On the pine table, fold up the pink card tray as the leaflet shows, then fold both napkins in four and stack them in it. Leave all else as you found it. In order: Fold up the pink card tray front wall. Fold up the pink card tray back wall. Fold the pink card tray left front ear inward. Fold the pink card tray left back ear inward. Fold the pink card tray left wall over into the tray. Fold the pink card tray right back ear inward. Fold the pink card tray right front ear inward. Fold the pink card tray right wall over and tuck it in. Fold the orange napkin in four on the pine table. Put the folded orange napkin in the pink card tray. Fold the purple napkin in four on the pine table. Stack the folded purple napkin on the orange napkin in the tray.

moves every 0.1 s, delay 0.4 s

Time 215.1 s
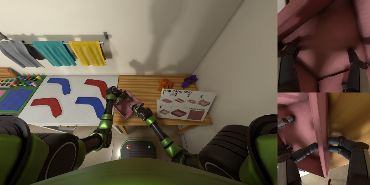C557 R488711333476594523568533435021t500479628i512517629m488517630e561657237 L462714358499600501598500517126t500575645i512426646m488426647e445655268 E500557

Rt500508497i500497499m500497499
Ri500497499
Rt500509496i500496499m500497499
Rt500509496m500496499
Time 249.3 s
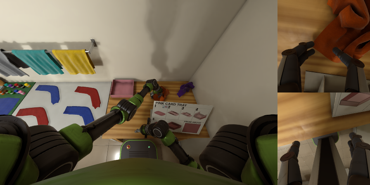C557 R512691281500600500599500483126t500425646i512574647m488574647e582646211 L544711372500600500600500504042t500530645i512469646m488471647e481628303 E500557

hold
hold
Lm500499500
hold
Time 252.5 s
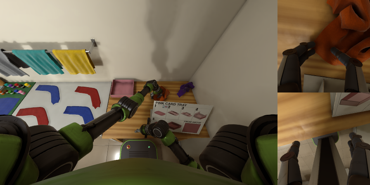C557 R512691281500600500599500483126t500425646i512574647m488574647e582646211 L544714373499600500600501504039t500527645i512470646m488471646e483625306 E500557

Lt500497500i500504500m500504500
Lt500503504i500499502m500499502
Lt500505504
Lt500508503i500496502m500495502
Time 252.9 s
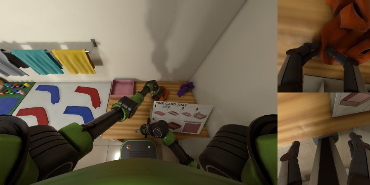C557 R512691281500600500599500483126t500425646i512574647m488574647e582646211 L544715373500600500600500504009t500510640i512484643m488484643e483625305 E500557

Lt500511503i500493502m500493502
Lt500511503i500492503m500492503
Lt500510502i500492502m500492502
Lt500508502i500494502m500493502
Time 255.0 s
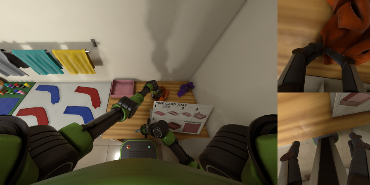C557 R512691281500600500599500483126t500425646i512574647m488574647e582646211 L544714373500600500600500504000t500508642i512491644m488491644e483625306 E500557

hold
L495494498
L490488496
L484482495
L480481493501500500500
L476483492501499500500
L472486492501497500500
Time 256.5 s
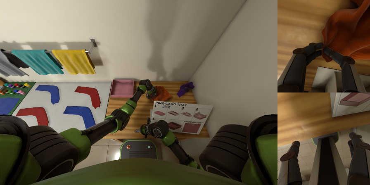C557 R512691281500600500599500483126t500425646i512574647m488574647e582646211 L528705369500600501600500509000t500508642i512492644m488491645e469642291 E500557

L455497480500492500500
L455497478500492501500
L455497476500492501500
L455498474500492501500
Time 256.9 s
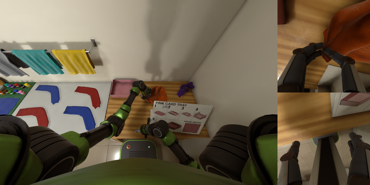C557 R512691281500600500599500483126t500425646i512574647m488574647e582646211 L513703365501600500599499516000t500508642i512492644m488491645e459649282 E500557

L454499473500492500500
L455499472500492500500
L455500472500492500500
L456500471500493501500
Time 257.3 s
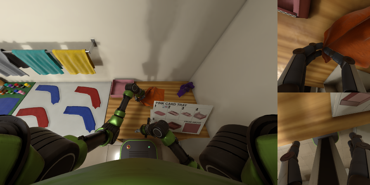C557 R512691281500600500599500483126t500425646i512574647m488574647e582646211 L499703358500600501597500525000t500508642i512492644m488491645e452654271 E500557

L457501471500493501500
L458501470499493501500
L458502469499493500500
L459502469500493500500
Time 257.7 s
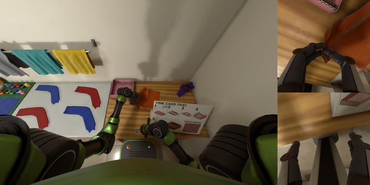C557 R512691281500600500599500483126t500425646i512574647m488574647e582646211 L485703350501600501594499533000t500508642i512492644m488491645e447656259 E500557

L460502469500493500500
L462502469500493500500
L463502469500494501500
L464502470500495501500
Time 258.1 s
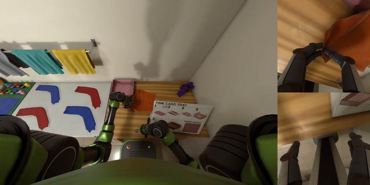C557 R512691281500600500599500483126t500425646i512574647m488574647e582646211 L471703341500600500592500540000t500508642i512492644m488491645e444657247 E500557

L465502471500496501500
L467502472500496500500
L469502472500496500500
L470503472499496500500
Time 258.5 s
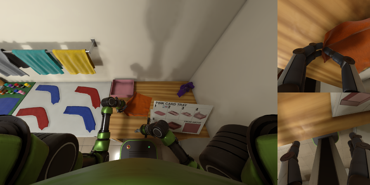C557 R512691281500600500599500483126t500425646i512574647m488574647e583646211 L459704331501600501588499547000t500508642i512492644m488491645e445657235 E500557

L472503474
L473503475500497501500
L476503477500497501500
L477502478500497501500
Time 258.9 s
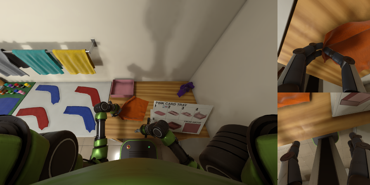C557 R512691281500600500599500483126t500425646i512574647m488574647e583646211 L448705322501600501586499551000t500508642i512492644m488491645e448655227 E500557

L479502480
L482502482500498500500
L488502487
hold
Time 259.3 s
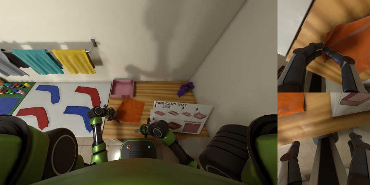C557 R512691282500600500599500483126t500425646i512574647m488574647e583646211 L440706315500600501584499554000t500508642i512492644m488491645e453654223 E500557

hold
hold
hold
L506492504
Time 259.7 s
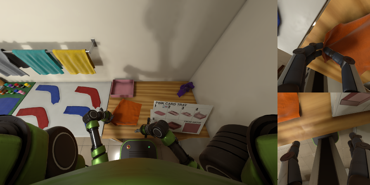C557 R512691282500600500599500483126t500425646i512574647m488574647e583646211 L435706309500600501583499555000t500508642i512492644m488491645e456653221 E500557

L513484509499501500500
L521476514500502500500
L527473518
L532472521500503500500
L536474524
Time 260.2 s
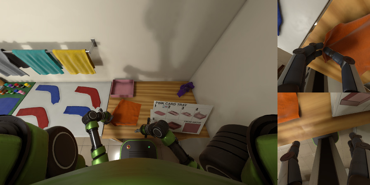C557 R512691282500600500599500483126t500425646i512574647m488574647e583646211 L435705310500600501583499555000t500508642i512492644m488491645e455653221 E500557

L540477526500503500500
L542480527
L542483527500502499500
L541486526500502499500
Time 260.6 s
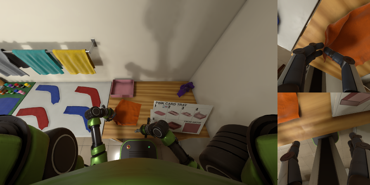C557 R512691282500600500599500483126t500425646i512574647m488574647e583646211 L444697315500600500585500553000t500508642i512492644m488491645e450654224 E500557

L538490523
L533493520
L522496513
L512498507
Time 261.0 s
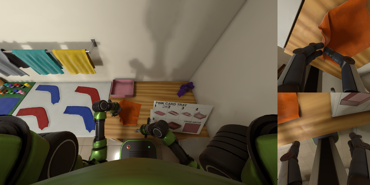C557 R512691282500600500599500483126t500425646i512574647m488574647e583646211 L457691324499600500586500551000t500508642i512492644m488491645e444656232 E500557

hold
hold
hold
L500499499
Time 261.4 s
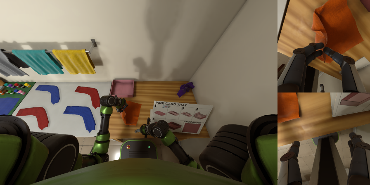C557 R512691281500600500599500483126t500425646i512574647m488574647e583646211 L466689330500600500586500550000t500508642i512492644m488491645e443657238 E500557

R500496499e500496500 L500496499e500496499
R500490499e500490500 L500490499500501500500e500490499
R500482499e500482500 L500482499e500482500
R500475499e500476500 L499474499e500476500
R500468500e499473501 L499467499e500473501
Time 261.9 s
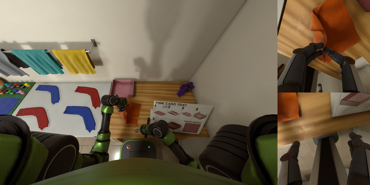C557 R512691281500600500599500483126t500425646i512574647m488574647e583646211 L467689330500600500586500550000t500508642i512492644m488491645e443657239 E500557

R500466500e499472501 L499466500e500472501
R500467500e499472501 L500468500e500471501
R500468499e500471500 L500469500e500471500
R500470499e500471500 L500470499e500471500
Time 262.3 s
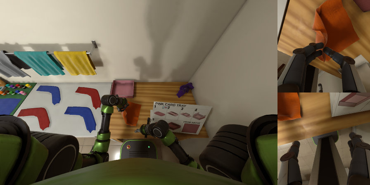C557 R512690281500600500599500483126t500425646i512574647m488574647e583645211 L467688330500600500587500550000t500508642i512492644m488491645e443656239 E500557

R500471499e500471500 L500470499e500471499
R500472499e500471500 L500471499e500471499
R499471499e500471500 L500471499e500471499
R499471499e500471500 L500471500e500471500
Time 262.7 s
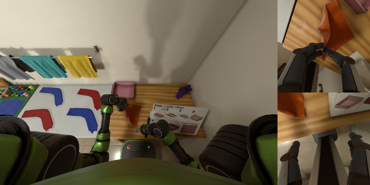C557 R512689281500600500599500483126t500425646i512574647m488574647e582645211 L467687330500600500587500550000t500508642i512492644m488491645e444656240 E500557

R500471500e500471500 L500472500e500471499
R500471500e500471500 L500471500e500471499
R500473500e500471500 L500473499e500471499
R500477499e501471499 L500476499e500471497
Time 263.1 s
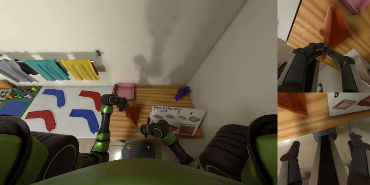C557 R512689281500600500599500483126t500425646i512574647m488574647e582645211 L467687330500600500587500550000t500508642i512492644m488491645e443656239 E500557

R500483499e501477499 L500483499e500477497
hold
hold
hold
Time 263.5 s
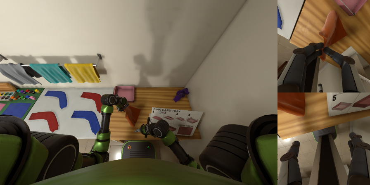C557 R512689282500600500599500483126t500425646i512574647m488574647e582645211 L467687330500600500587500550000t500508642i512492644m488491645e443656239 E500557

hold
hold
hold
hold
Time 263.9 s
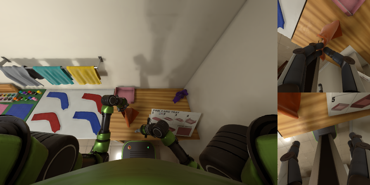C557 R512691282500600500599500483126t500425646i512574647m488574647e583646211 L467689330500600500587500550000t500508642i512492644m488491645e443657239 E500557

hold
hold
hold
hold
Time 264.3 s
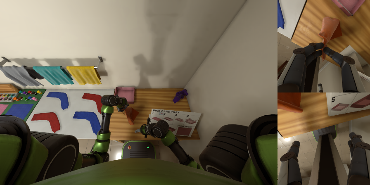C557 R512691281500600500599500483126t500425646i512574647m488574647e583646211 L467689330500600500587500550000t500508642i512492644m488491645e443657239 E500557

hold
hold
hold
hold
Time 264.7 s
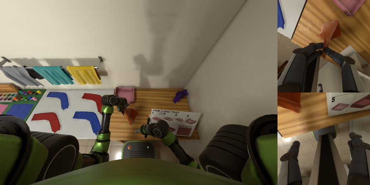C557 R512691281500600500599500483126t500425646i512574647m488574647e583646211 L467689330500600500587500550000t500508642i512492644m488491645e443657239 E500557

hold
hold
hold
hold
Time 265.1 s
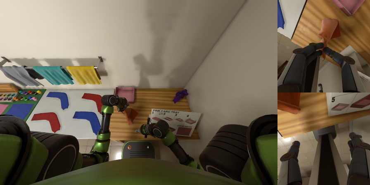C557 R512691281500600500599500483126t500425646i512574647m488574647e583646211 L467689330500600500587500550000t500508642i512492644m488491645e443657239 E500557

hold
hold
hold
hold
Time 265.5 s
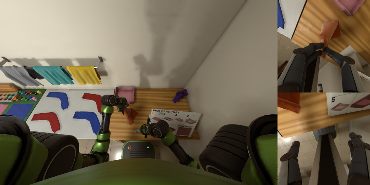C557 R512691281500600500599500483126t500425646i512574647m488574647e583646211 L467689330500600500587500550000t500508642i512492644m488491645e443657239 E500557

hold
hold
hold
hold
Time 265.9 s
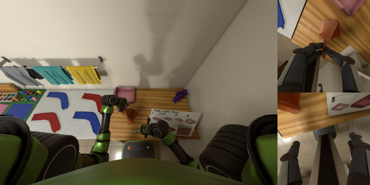C557 R512691281500600500599500483126t500425646i512574647m488574647e583646211 L467689330500600500587500550000t500508642i512492644m488491645e443657239 E500557

hold
hold
hold
hold
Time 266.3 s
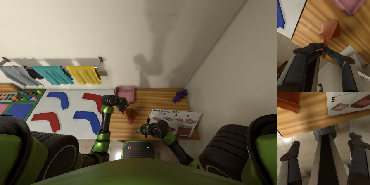C557 R512691281500600500599500483126t500425646i512574647m488574647e583646211 L467689330500600500587500550000t500508642i512492644m488491645e443657239 E500557

hold
hold
hold
hold
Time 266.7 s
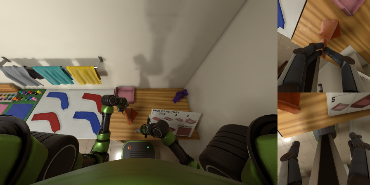C557 R512691281500600500599500483126t500425646i512574647m488574647e583646211 L467689330500600500587500550000t500508642i512492644m488491645e443657239 E500557

hold
hold
hold
hold
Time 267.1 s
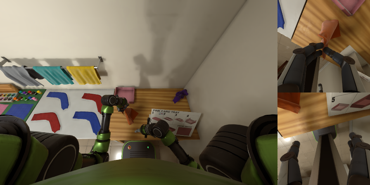C557 R512691281500600500599500483126t500425646i512574647m488574647e583646211 L467689330500600500587500550000t500508642i512492644m488491645e443657239 E500557

hold
hold
hold
hold
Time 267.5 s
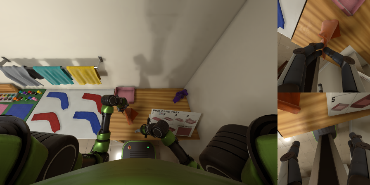C557 R512691281500600500599500483126t500425646i512574647m488574647e583646211 L467689330500600500587500550000t500508642i512492644m488491645e443657239 E500557

hold
hold
hold
hold
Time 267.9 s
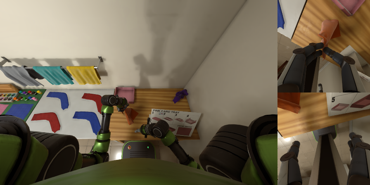C557 R512691281500600500599500483126t500425646i512574647m488574647e583646211 L467689330500600500587500550000t500508642i512492644m488491645e443657239 E500557

hold
hold
hold
hold
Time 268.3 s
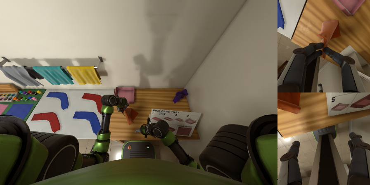C557 R512691281500600500599500483126t500425646i512574647m488574647e583646211 L467689330500600500587500550000t500508642i512492644m488491645e443657239 E500557

hold
hold
hold
L501500500 B499501500
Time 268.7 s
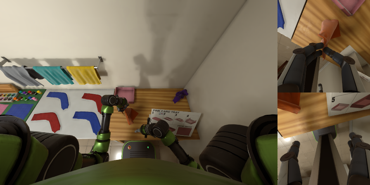C557 R512691281500600500599500483126t500425646i512574647m488574647e583646211 L467689330500600500587500550000t500508642i512492644m488491645e443657239 E500557

L502500501 B498502500
L504499502 B498504500
L505499503 B497505500
R499500499 L506499504 B496506500
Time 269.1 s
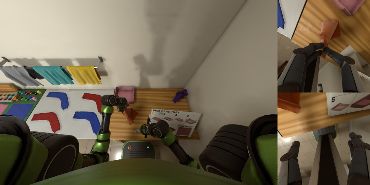C557 R512691281500600500599500483126t500425646i512574647m488574647e583646211 L467689330500600500587500550000t500508642i512492644m488491645e443657239 E500557

L508500505 B495507500
L510499506 B494509500
L512500507 B494510500
L512499507 B493510500
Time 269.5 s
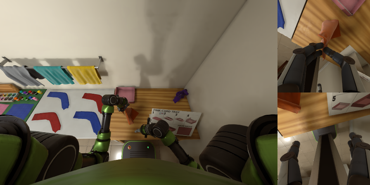C557 R512691281500600500599500483126t500425646i512574647m488574647e582646211 L468689331500600500587500550000t500508642i512492644m488491645e443657240 E500557

L513499508 B493511500
L515499509 B492512500
L516500509 B492513500
L516500510 B491513500
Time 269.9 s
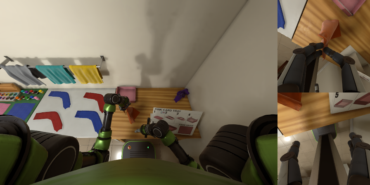C557 R512691282500600500599500483126t500425646i512574647m488574647e582646211 L471689333500600500587500550000t500508642i512492644m488491645e443657243 E500557

L517499511 B491514500
L518499511 B490514500
L518499511 B490515501
L518499511 B490514501
